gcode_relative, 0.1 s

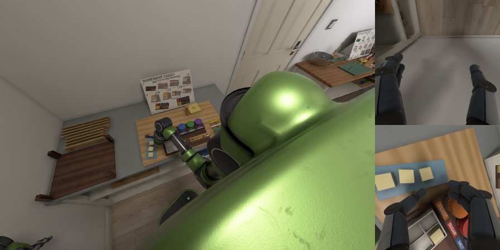R 540 -189 87, 56 -1 -83, 62 -66 42, 42, tips 0 -30 145, 12 29 147, -12 29 146. L 407 530 84, 11 8 -99, -86 50 -6, 126, tips 0 75 145, 12 -74 147, -12 -74 147. Base. Head -45 55. Camera 84 -50 871, 40 -40 -82, -70 -71 0

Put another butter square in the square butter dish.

T1 G91 G1 X3.6 Y3.8 Z-0.2 A3.8 B2.0 C-6.3 S41.8
